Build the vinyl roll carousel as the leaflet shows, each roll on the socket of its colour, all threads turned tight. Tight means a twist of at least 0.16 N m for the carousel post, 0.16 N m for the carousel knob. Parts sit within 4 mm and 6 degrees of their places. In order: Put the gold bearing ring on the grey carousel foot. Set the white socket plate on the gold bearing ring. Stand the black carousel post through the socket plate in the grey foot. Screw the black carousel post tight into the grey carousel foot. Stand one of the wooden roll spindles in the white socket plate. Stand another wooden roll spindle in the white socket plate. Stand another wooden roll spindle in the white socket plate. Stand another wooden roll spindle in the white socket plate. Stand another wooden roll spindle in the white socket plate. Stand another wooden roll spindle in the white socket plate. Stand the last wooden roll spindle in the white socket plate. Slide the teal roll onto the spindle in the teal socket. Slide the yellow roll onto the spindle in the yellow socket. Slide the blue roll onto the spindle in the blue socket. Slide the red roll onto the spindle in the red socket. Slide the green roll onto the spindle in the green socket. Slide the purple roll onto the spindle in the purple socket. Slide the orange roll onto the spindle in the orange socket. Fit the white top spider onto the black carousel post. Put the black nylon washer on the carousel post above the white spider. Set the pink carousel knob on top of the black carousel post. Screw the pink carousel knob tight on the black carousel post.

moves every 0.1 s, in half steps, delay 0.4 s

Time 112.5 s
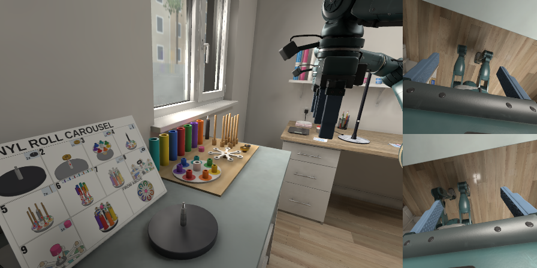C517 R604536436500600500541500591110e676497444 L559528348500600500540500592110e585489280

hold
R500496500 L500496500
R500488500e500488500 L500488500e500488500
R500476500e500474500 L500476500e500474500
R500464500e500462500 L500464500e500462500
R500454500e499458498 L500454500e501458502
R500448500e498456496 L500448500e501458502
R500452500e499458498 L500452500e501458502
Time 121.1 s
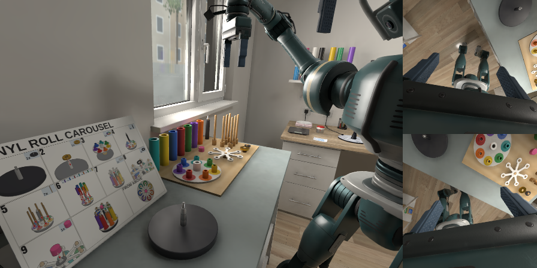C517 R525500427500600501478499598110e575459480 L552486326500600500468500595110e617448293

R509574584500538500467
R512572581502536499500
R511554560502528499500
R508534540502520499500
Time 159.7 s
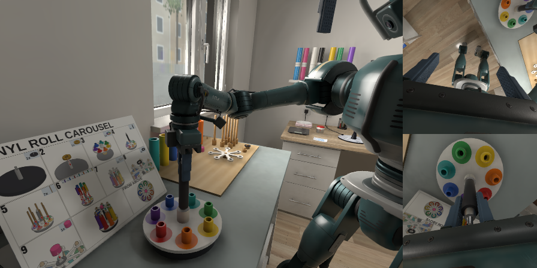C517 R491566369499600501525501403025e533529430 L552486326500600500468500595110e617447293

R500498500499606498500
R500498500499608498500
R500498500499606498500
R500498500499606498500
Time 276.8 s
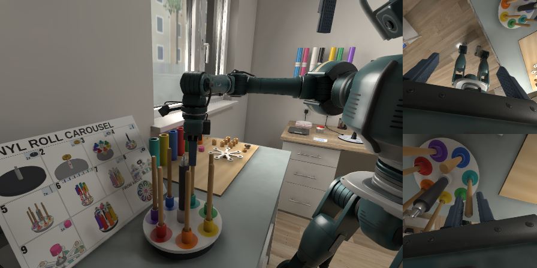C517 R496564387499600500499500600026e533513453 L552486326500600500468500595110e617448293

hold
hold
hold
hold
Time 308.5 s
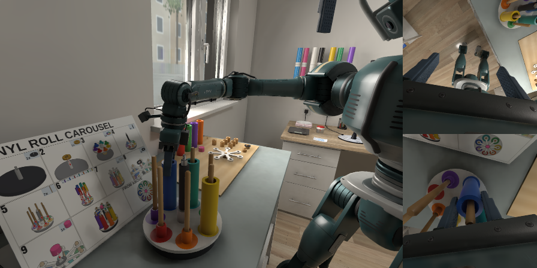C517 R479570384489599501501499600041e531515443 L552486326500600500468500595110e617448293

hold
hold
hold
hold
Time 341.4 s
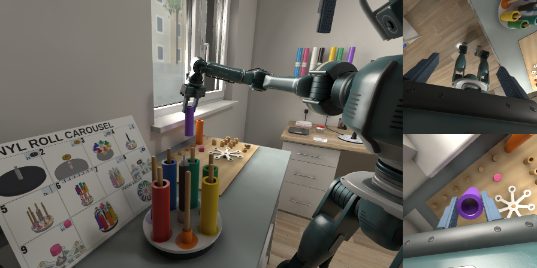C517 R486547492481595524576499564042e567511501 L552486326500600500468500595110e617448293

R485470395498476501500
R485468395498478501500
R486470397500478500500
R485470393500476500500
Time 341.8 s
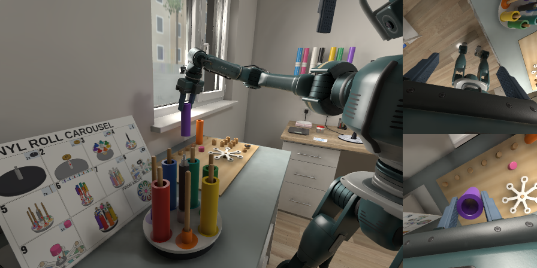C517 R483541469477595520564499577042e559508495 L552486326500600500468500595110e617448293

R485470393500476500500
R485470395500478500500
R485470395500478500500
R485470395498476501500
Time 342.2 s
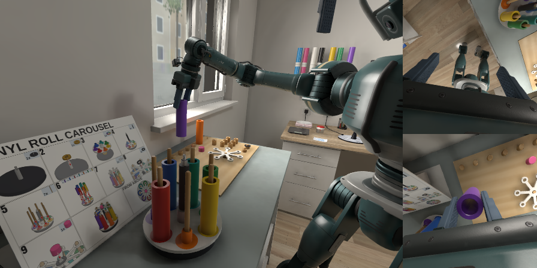C517 R480534446474595516550499586042e549505485 L552486326500600500468500595110e617448293

R487472394498476501500
R487472394501476502500
R485472395501478502500
R485474395500478500500
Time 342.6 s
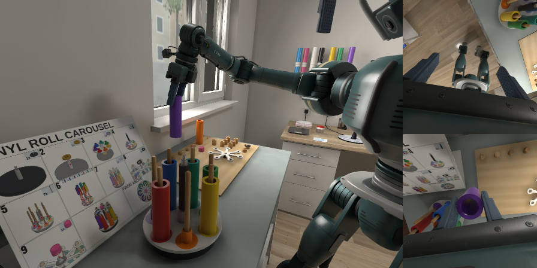C517 R477527421472595511533498595042e538500466 L552486326500600500468500595110e617448293

R487480392500476500500
R487484394499476503500
R487492400499478503500
R488500413500482500500
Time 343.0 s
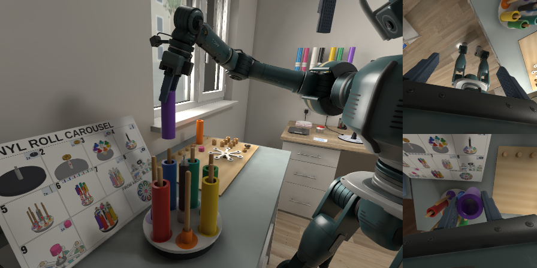C517 R474522401470595507518499598042e534496453 L552486326500600500468500595110e617448293

R492512441500488500500
R495518468500492500500
R498514488
hold
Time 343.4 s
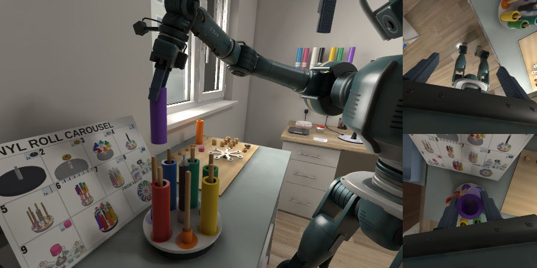C517 R472518378469595501501499600042e533493432 L552486326500600500468500595110e617448293

R500500500
hold
R501502502
R503514501498500501500
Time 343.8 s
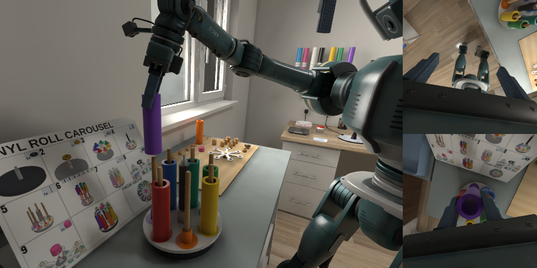C517 R470521369470595500494498600042e534493423 L552486326500600500468500595110e617448293

R503528501
R501542502
R501552502
R500570500
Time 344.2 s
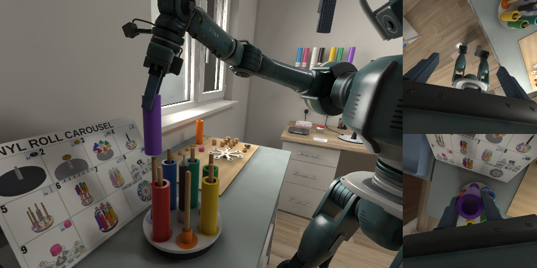C517 R470522369470595500494499600042e534493423 L552486326500600500468500595110e617448293

R500588500
R500600500
R500598500
R500590500
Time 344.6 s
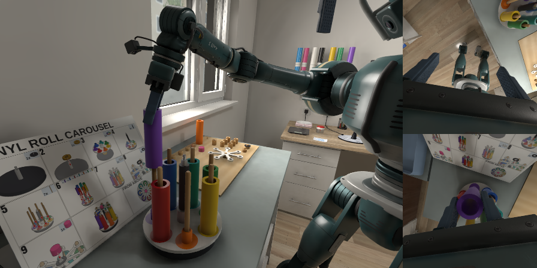C517 R471532369469595499494499600042e532498427 L552486326500600500468500595110e617448293

R500576500
R500564500
R500554500
R500542500
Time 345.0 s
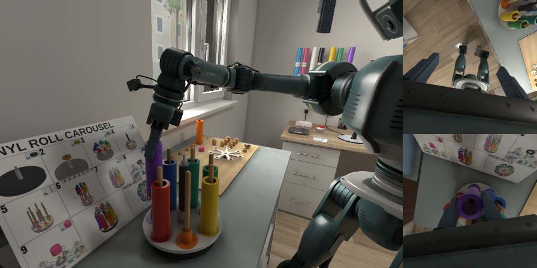C517 R470553369470595499494499600042e531508431 L552486326500600500468500595110e617448293

R502532499
R502518499
R500506500
hold
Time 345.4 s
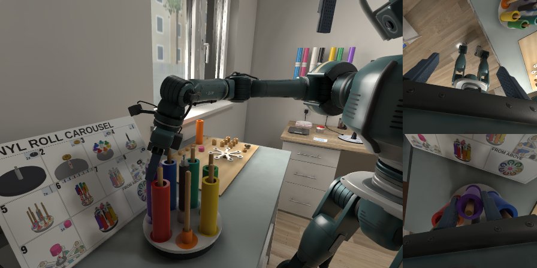C517 R470567369470595499494499600042e531516431 L552486326500600500468500595110e617448293

hold
R500502500500500500510
hold
hold
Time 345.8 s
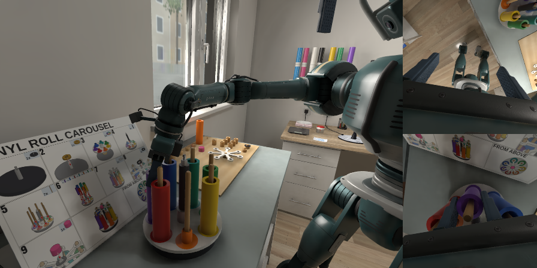C517 R470569369469595499494499600042e531517431 L552486326500600500468500595110e617448293

hold
hold
hold
hold
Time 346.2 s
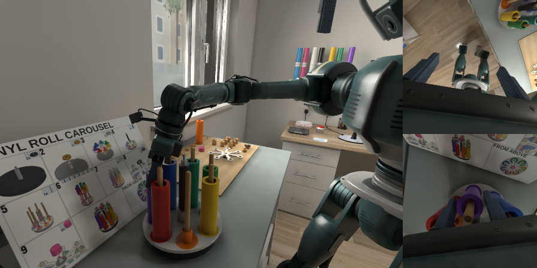C517 R470570369470595499494499600052e531517431 L552486326500600500468500595110e617448293

R500486500
R501468502
R500442506
R502424516500504500500
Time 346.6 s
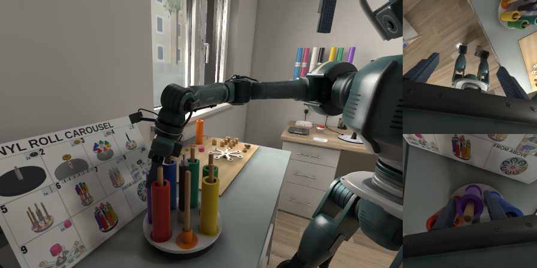C517 R470570369470595499494499600052e531517431 L552486326500600500468500595110e617448293

R505418538500508500500
R512428562500512500500
R514450586500518500500
R516474603500520500500
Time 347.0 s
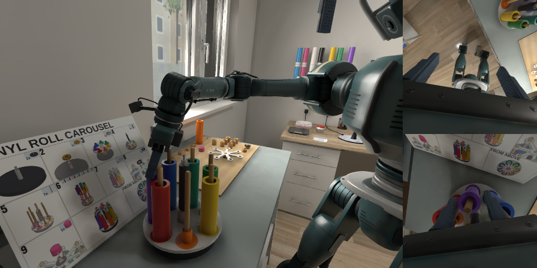C517 R470558371469595499495499600052e531512433 L552486326500600500468500595110e617448293

R517496611500522500500
R519508610500522500506
R519514612499524498500
R519514610499522498500
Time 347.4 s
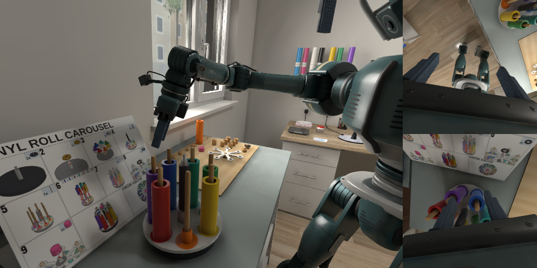C517 R473548385469595502505499600052e531507444 L552486326500600500468500595110e617448293

R517516611502522499500
R517516613502522499500
R519516612501522497500
R519514610499524498500
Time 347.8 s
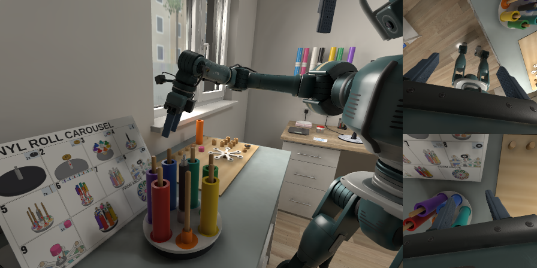C517 R477549412470595507523500597058e538509468 L552486326500600500468500595110e617448293

R518514608500522500500
R519514610500522500500
R519514610500522500500
R519514610502522499500
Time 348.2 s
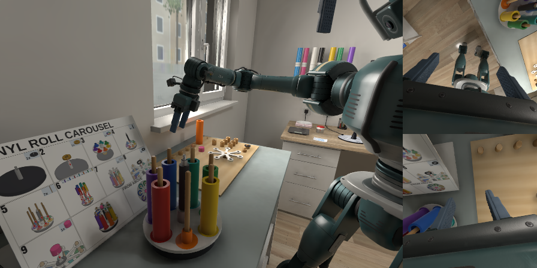C517 R481553436472595512540500592058e548511484 L552486326500600500468500595110e617448293

R519514612502522499500
R519514612500524500500
R519514610500524500500
R519514610500522500500
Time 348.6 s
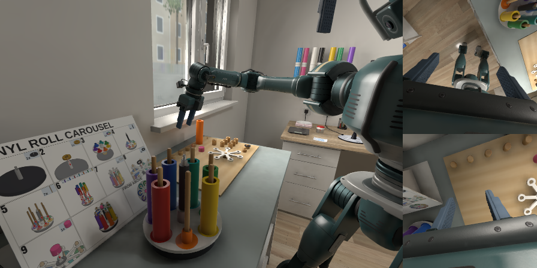C517 R484556457474595516552500585058e557512493 L552486326500600500468500595110e617448293

R519514610500522500500
R519514610500522500500
R518514608500522500500
R519514610502522499500
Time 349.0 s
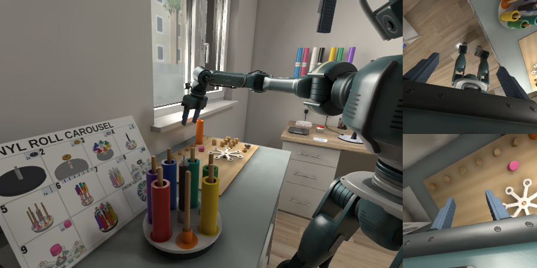C517 R489559484478595520568500574058e570513503 L552486326500600500468500595110e617448293

R519514610502522499500
R520514610500522500500
R521514611500522500500
R518514608500522500500
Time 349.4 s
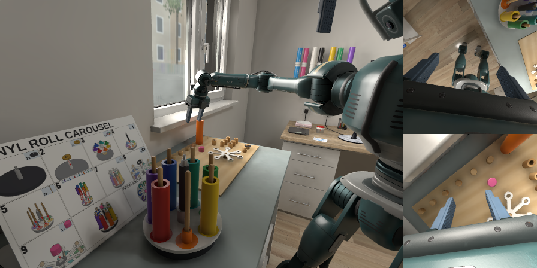C517 R492562505481595523578500563058e576513506 L552486326500600500468500595110e617448293

R517514600500522500500
R515510588502518499500
R511508566502512499500
R507506544502508499500
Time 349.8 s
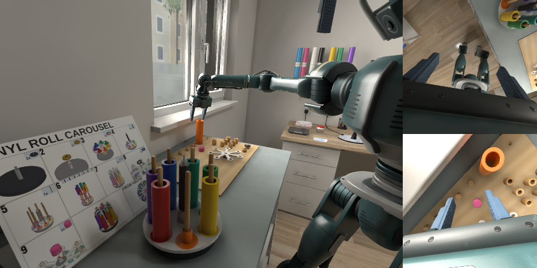C517 R497565528485596525587500550058e580512508 L552486326500600500468500595110e617448293

R503502520
R500500506501502502500
hold
hold
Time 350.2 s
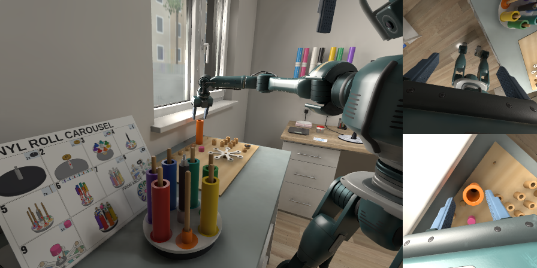C517 R500568546489596527592499538058e577513506 L552486326500600500468500595110e617448293

R500510500
R500524500
R500536500499500498500
R500540500
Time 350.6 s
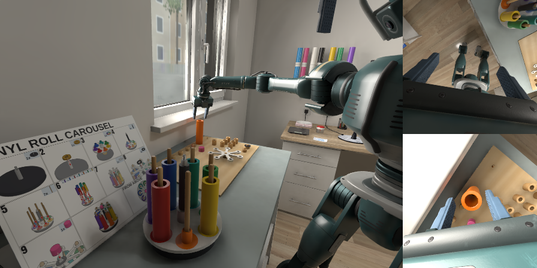C517 R500568547489596527593500538058e577513506 L552486326500600500468500595110e617448293

R500534500
R500522500
R500512500
hold
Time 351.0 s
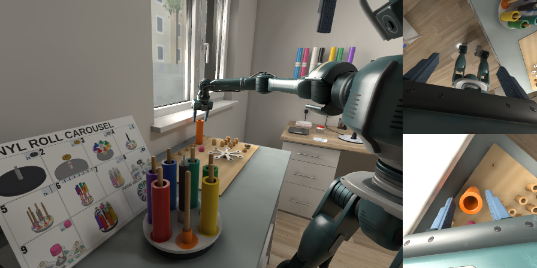C517 R500575547490596527593499538058e576514506 L552486326500600500468500595110e617448293

hold
R499498498500500500481
hold
R500500500
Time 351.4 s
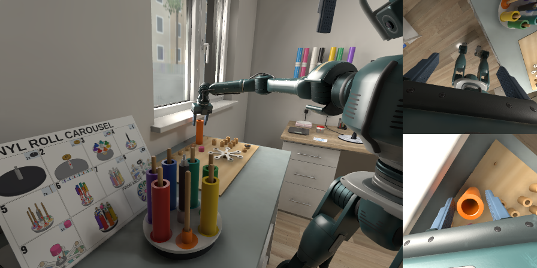C517 R500578547490596527593499538058e575515505 L552486326500600500468500595110e617448293

hold
hold
hold
R500500500502500499496
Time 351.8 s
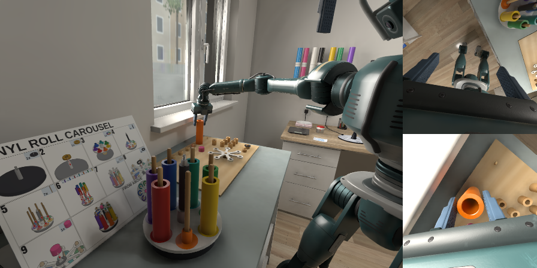C517 R500578547490596527593499538042e575515505 L552486326500600500468500595110e617448293

hold
R501500502500500500500
hold
hold
R500500500
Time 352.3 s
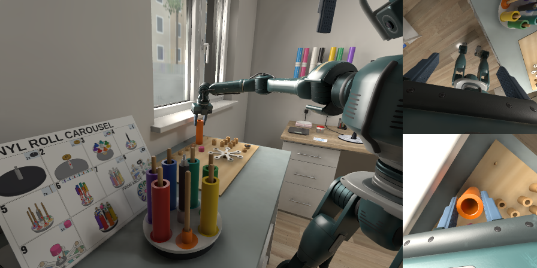C517 R500578547490596528593499538042e575515505 L552486326500600500468500595110e617448293

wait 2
R500492500
R500482500
R499472498
R499464496
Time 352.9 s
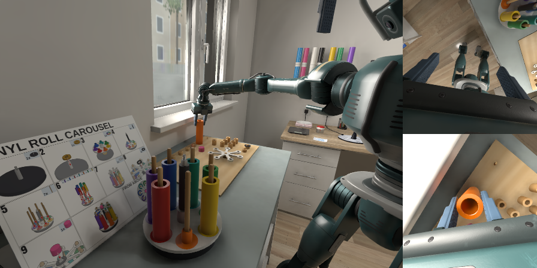C517 R500578547490596527593499538042e575515506 L552486326500600500468500595110e617448293

R500448481500496500500
R498436458500492500500
R497436433500486500500
R497444414500482500500
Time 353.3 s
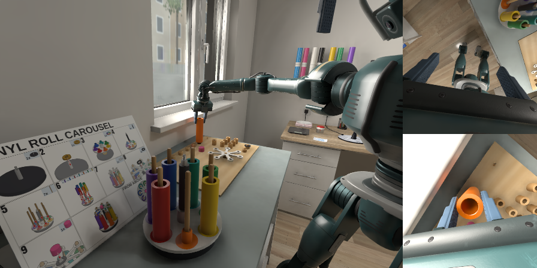C517 R500572547490596527593499538042e576514506 L552486326500600500468500595110e617448293

R495452404500480500500
R495458398500480500500
R495462398498478501500
R494466396497478499500
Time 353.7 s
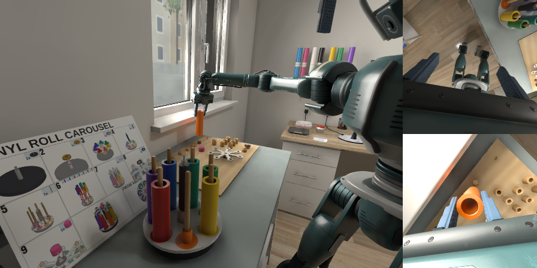C517 R499559534487595527589499546042e581512508 L552486326500600500468500595110e617448293

R494470394499478498500
R494472389500478500500
R495474393500478500500
R495474393497478499500
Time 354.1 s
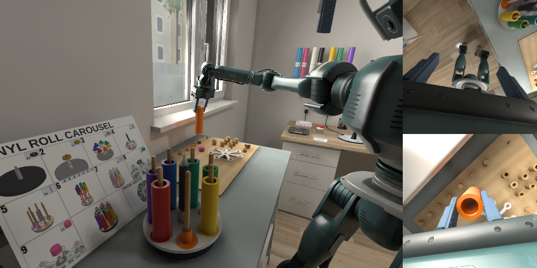C517 R498551515483595525581499558042e582511508 L552486326500600500468500595110e617448293

R495474393497478499500
R495472393500478500500
R495472393500476500500e454494474 Le502500499
R494474394500476500500e451492471
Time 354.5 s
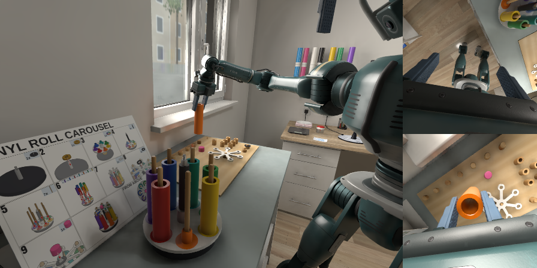C517 R498545492479595522571499570042e578511507 L552486326500600500468500595110e617448293

R494472394500478500500e447492464
R495474393500478500500
R495474393498478501500
R495474393498478501500
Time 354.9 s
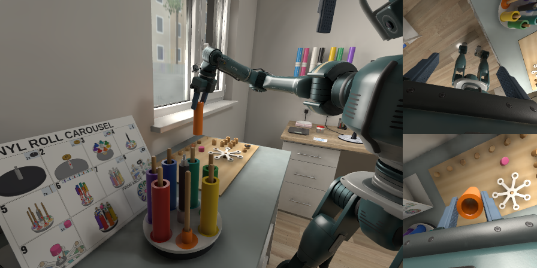C517 R497539469476595518558499582042e569511502 L552486326500600500468500595110e617448293

R495472393500478500500
R495472393499478498500e448470440
R495472393500478500500e457454441
R497472393498478501500e463448439
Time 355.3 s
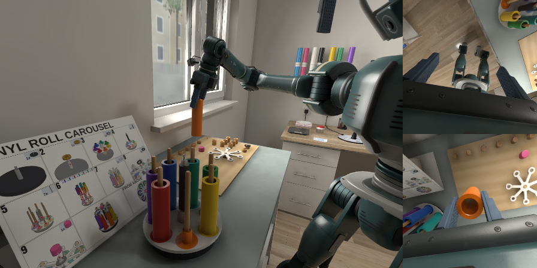C517 R496533446473595514544499590042e557510494 L552486326500600500468500595110e617448293

R497474393498476501500e466454436
R495474393500476500500e465464426
R495474393500478500500e467472420
R497474393500478500500
